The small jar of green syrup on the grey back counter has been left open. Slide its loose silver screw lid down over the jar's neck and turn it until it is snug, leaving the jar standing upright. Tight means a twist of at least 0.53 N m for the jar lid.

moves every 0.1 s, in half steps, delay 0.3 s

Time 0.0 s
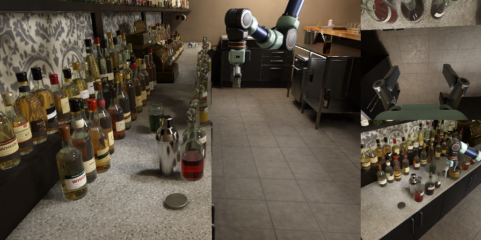C521 R549568508500600500510500600096e605532556

hold
B500502500
B500509500
B500518500
B500526500
B500534500
B500542499
B500549499
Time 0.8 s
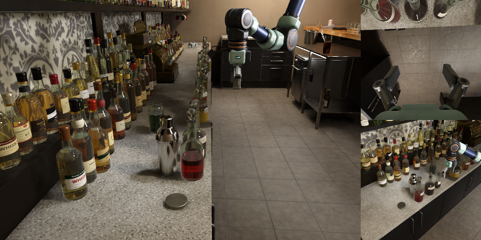C521 R549568502500600500510500600096e604532549

B500556500
B499561500
B499564499
B500569499
B500571500
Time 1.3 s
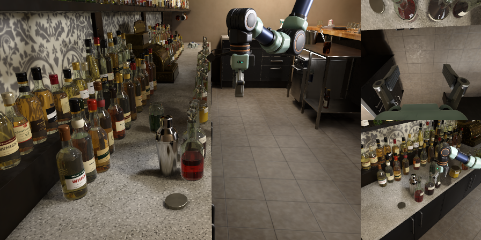C521 R546568475500600500510500600096e602532522

B500570500
B500571499
B500569499
B499567500
B499564500
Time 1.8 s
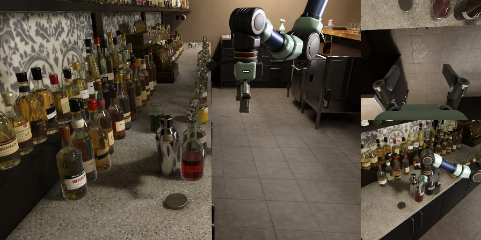C521 R542568437500600500510500599096e598532485

B500558499
B500553499
B500547500
B500540500
B500532500
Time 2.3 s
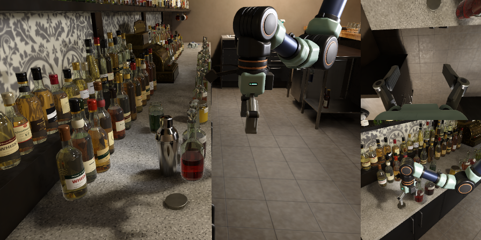C521 R539568404500600500510500599096e595532452

B500523500
B500515500
B500507500
hold
hold
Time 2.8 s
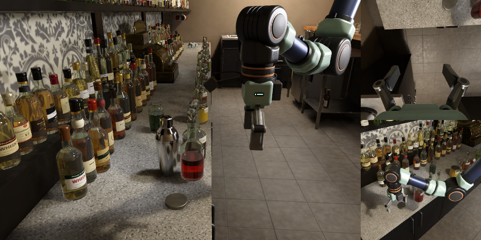C521 R537568388500600500510500599096e593532436

R489498509501500502500
R476496518501500504500
R453494534501500507500
R435492550501500512500
R422490563501500514500
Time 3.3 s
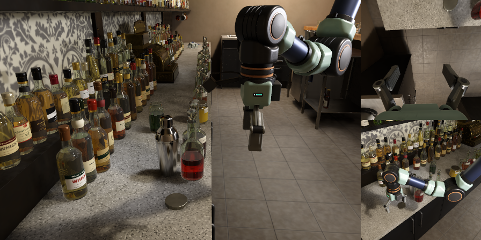C521 R535568390499600500510500599096e592532436

R419488568501500517500
R417486575504500518500
R422484576504500518500
R423484580504500518500
R426484581502500516500
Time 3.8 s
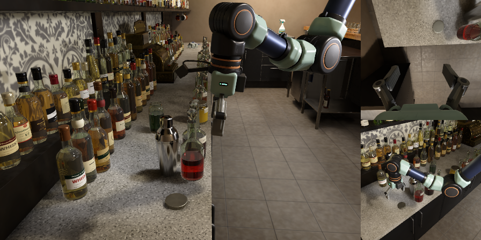C521 R515565406486599501510500599096e587531441

R435484576502500516500
R441484571502500516500
R459488552501500512500
R475492532501500507500
R489498516501500504500
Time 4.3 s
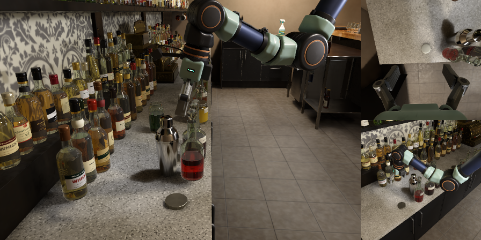C521 R497561427473596503510500600096e581529448

hold
R500500500
hold
hold
hold
hold
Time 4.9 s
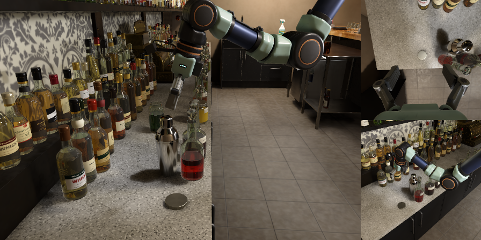C521 R493560431469595503510500600096e581529449

R500500497
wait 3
R500502500
R500508500e500508500
R500518500e500518500
R501526502e500528500
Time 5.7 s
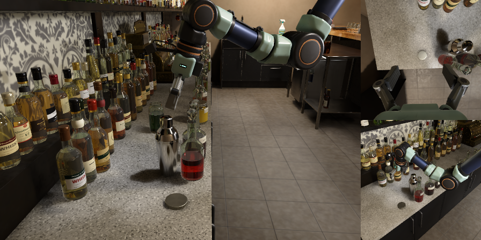C521 R493560431469595503510500600096e581529449

R500532500e500534500
R500540500e500540500
R500550500e501544502
R500554500e503544500
R500546500e500542500
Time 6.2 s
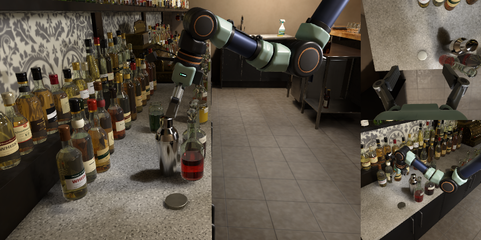C521 R493568431469595503510500600096e581537449

R500544500e500544500
R500540500e500542500
R500542500e500540500
R500540500e500540500
R500538500e500540500
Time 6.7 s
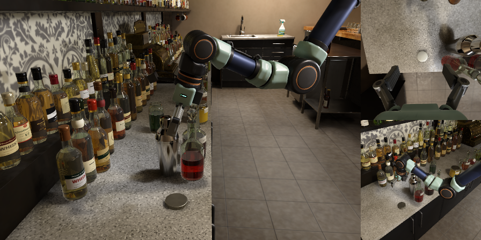C521 R493581431469595503510500600096e581549449

R500536500e499540498
R500540500e500542500
R500546500e500544500
R500542500e500542500
R500542500e500540500
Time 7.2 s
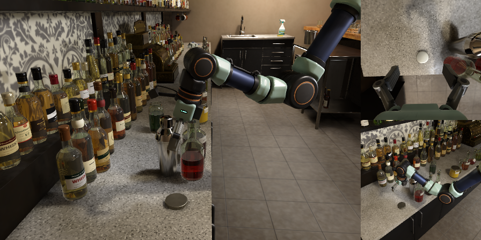C521 R493592431469595503510500600096e581560449

R500540500e500540500
R500538500e500540500
R500538500e500540500
R500540500e500540500
R500540500e500540500
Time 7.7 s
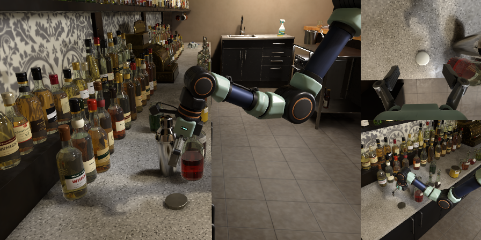C521 R493603431469595503510500600096e581571449

R500540500e500540500
R500538500e500540500
R500540500e500540500
R500540500e500540500
R500540500e500540500
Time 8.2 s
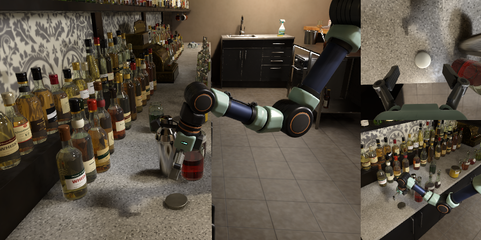C521 R493614431469595503510500600096e581582449

R500540500e500540500
R500538500e500540500
R500534500e497540500
R500526500e496538498
R500516500e497524500
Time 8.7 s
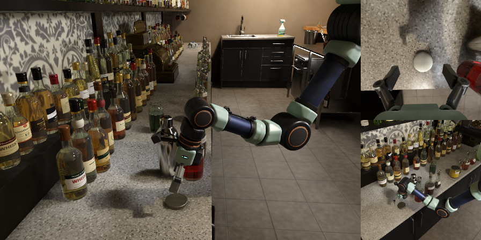C521 R493624431469595503510500600096e581593449

R500508500
hold
hold
hold
hold
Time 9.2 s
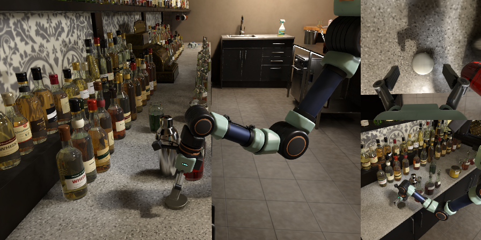C521 R493628431469595503510500600096e581598449

R500508500
R500516503500500500494
R501526504
R501534504500500500490
R501540504
R498538504
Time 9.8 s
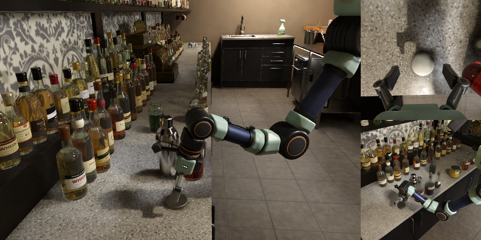C521 R493631432469595503510500600090e581598450

R500530503
R500518503
R501510502
R500502500500498500497
hold
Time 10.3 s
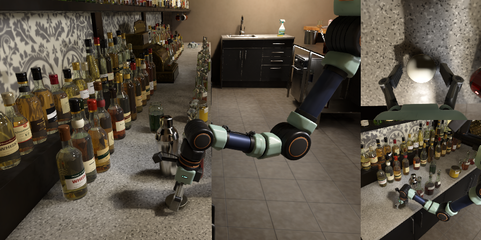C521 R493640433469595503510500599086e583599451

R500500500500500500492
hold
R500500500
hold
R500500500500500500460
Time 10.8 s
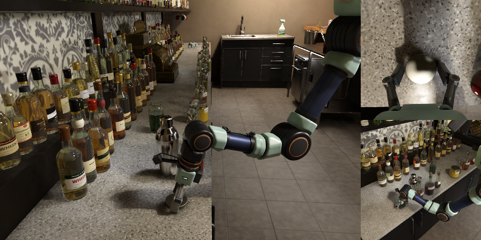C521 R493640433469595503509500600077e583600451

R500500500500500500460
R500500500500500500460
R500502500500500500490
R500502500500500500490
R500502500500500500490
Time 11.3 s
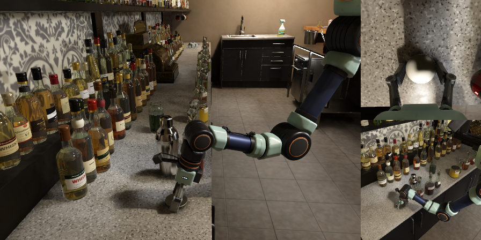C521 R493640433469595503509500600070e583600451

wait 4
R496490501
R488476501
R478450502
R470428503
R462414504
R460408504
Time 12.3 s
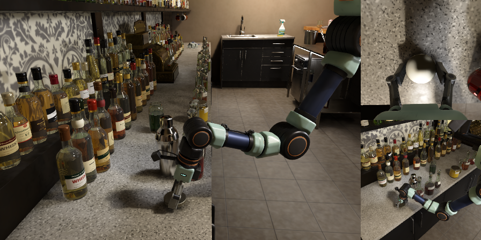C521 R491635433469595503509500600069e580598450

R460404504
R460404504
R461408502
R461406502
R460402504
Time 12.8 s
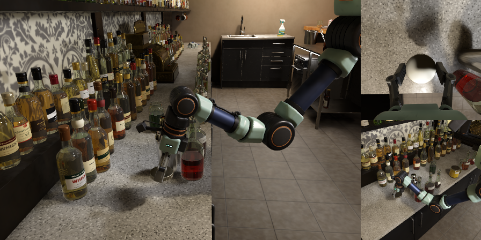C521 R480610434469595503509500600069e566587448

R458404505
R461408508
R459408516501500502500
R463420537
R467432559
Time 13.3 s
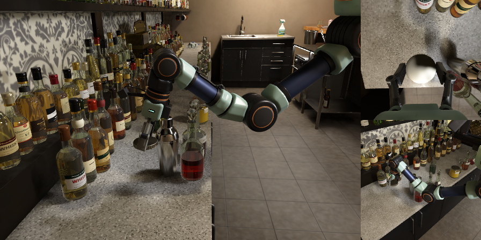C521 R470584435470595503509500600069e551569447

R476456580
R483476595
R487490604
R490498601
R493500595
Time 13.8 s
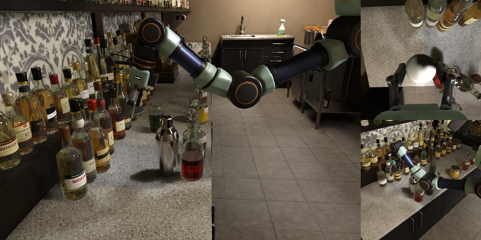C521 R462569452469595503509500600069e543556455

R494500586
R494500561
R495500539
R499500518
hold
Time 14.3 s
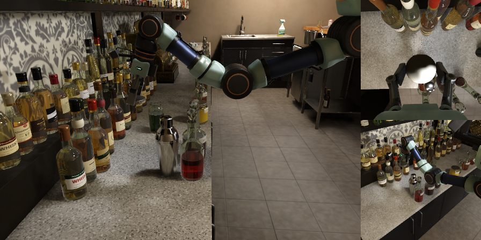C521 R460568476469595503509500600069e542554469

hold
hold
hold
B500495500
B500487500
B500476500
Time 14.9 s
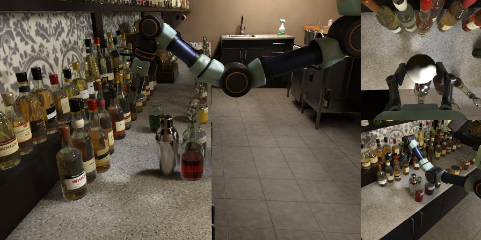C521 R459568478469595503509500600069e542554470

R500500503 B500466500
B500457500
B500449499
B500443499
B500438500
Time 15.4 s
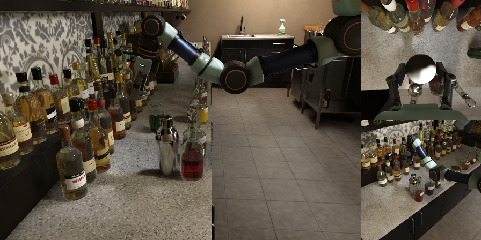C521 R461568492469595503509499600069e543554484

B500434500
B500432500
B500431500
B500432499
B500434499
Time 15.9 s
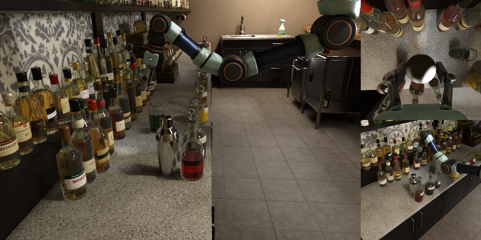C521 R464568526469595503510499600069e547554517

B500439500
B500443500
B500450500
B500456500
B500465500
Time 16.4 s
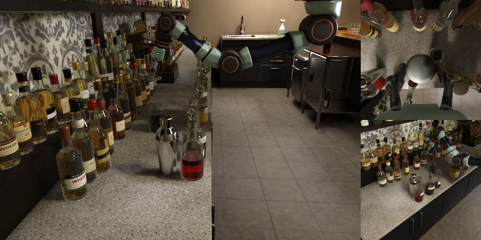C521 R468568561469595503510500600069e551554552

B500474499
B500484499
hold
hold
hold
